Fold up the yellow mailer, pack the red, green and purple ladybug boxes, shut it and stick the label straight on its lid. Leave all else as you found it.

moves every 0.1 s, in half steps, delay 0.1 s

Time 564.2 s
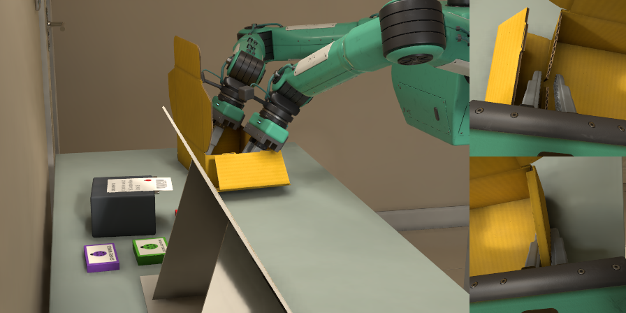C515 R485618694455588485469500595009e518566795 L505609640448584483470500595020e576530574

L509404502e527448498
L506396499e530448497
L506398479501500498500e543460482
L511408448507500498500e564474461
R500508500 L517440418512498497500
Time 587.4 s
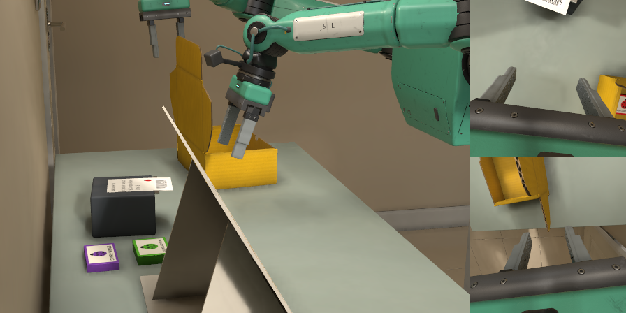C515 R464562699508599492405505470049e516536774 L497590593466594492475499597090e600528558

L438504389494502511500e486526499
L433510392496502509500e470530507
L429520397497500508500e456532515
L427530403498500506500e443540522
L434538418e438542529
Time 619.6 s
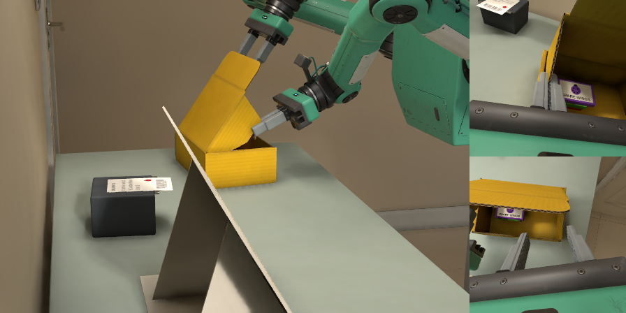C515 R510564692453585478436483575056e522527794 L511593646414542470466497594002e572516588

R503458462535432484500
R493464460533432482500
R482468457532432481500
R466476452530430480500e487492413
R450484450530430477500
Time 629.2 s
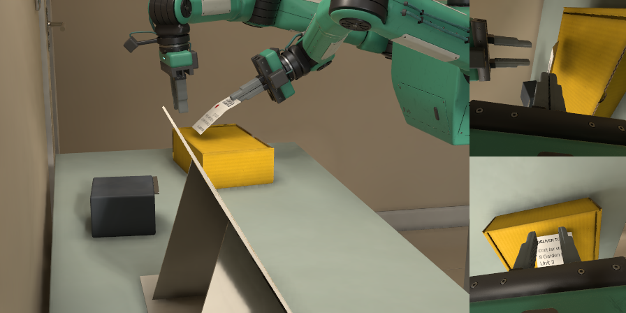C515 R473586665508600503470500595032e517534744 L501582676416547474545588513000e559521606

hold
L501498498
hold
hold
hold
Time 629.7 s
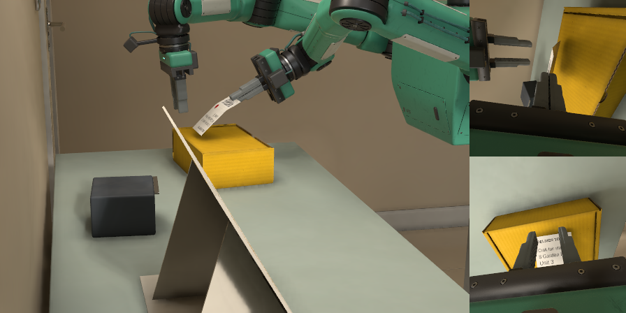C515 R473586665508600503470500595032e517534744 L501582676416547474545588513000e559521606

R508504503 L496504499500496500500
R511510506500498500500 L488510499500494500500
R514518508 L490514500
R517522508500498500500 L497516500
R520522507 L509522502
R520522507499498502500 L516528505
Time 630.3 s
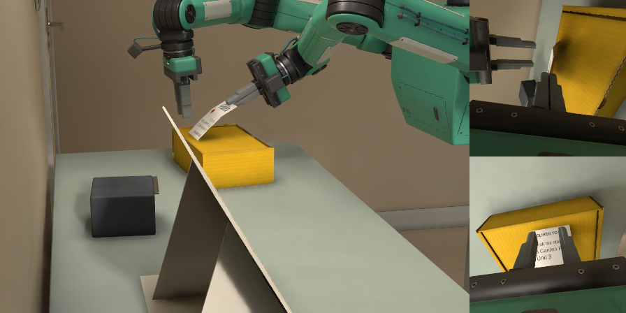C515 R476591667508600503469500595032e516536748 L499586676416547471545588515000e557524607

R517520508 L520534507
R512516507500498500500 L520536507
R514516505 L516534505e490518513
R518520506 L510528503
R515524506 L506514502
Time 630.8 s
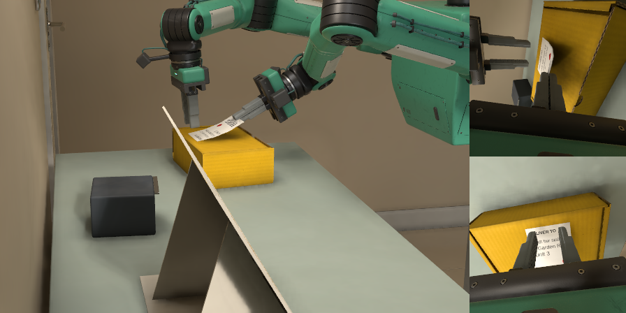C515 R480597668508600503468500595032e515538752 L503595677416547472544588515000e554529610

R510526503
R507522500
R504516501e499506494
R502508501
hold
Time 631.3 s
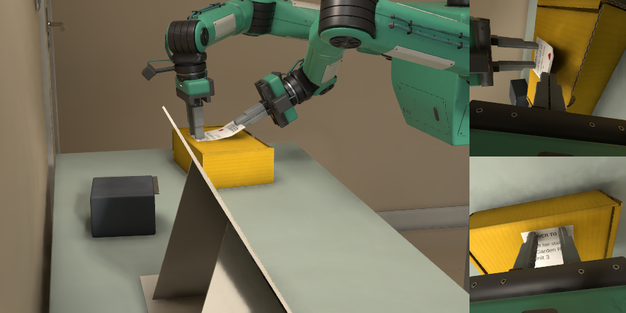C515 R482602669508600503468500595032e515540753 L503597677416547472545588515000e554530610

hold
L502500501500500500518
hold
hold
hold
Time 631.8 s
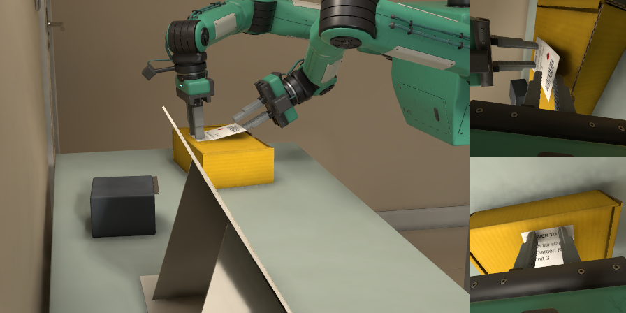C515 R482602669508600503468500595032e515540753 L503597678416547471545588515018e554530610

L515496504
L534492511
L556498522
L575510533500498500500e484508538
L564528531
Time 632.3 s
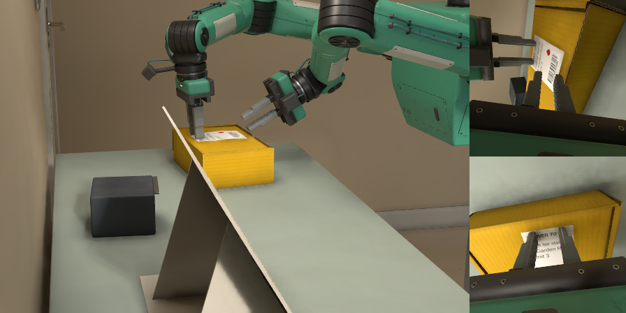C515 R482602669508600503468500595032e515540753 L514597682416547471544588515018e552530615

L532548517
L502550501
L486536495
R506506502 L485518494
R516506505 L489506494
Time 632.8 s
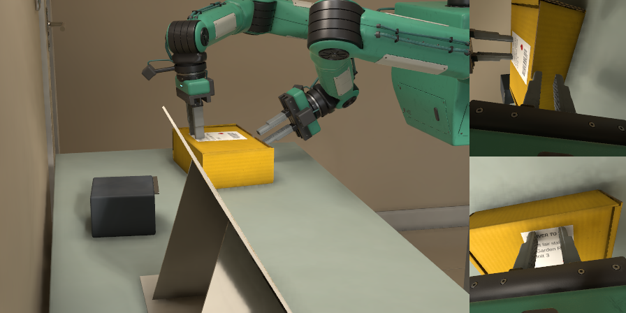C515 R482602669508600503468500595032e515540753 L516607683417547471544588515018e549537619

R532506511 L494500498
R545508516
R554508518
R557508518
R557508518e500498527
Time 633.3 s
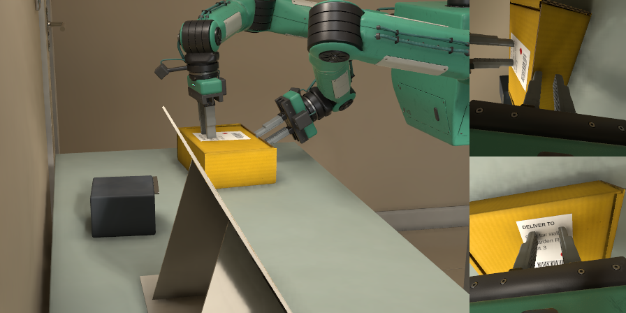C515 R491602672507600503468500595032e514539761 L515607683417547471544588515018e549537618

R557508518e501494526
R555508516e500498523
R546508515e500502517
R534506511e500502510 L500498497502500501500
R522506507
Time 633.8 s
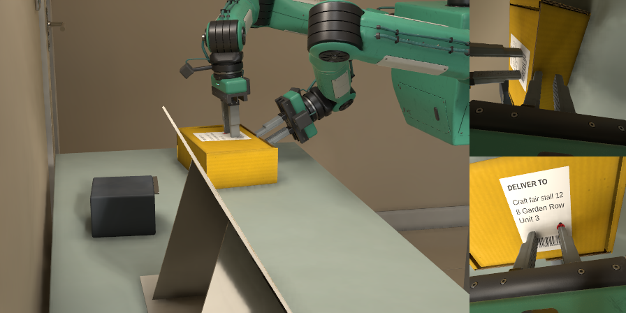C515 R503602676507600502468500595032e515536767 L516607683417547471545588515018e549537618

hold
hold
hold
R504482501501500498538 L525488504500500500540
R503458502 L550474500501498498540e503486500
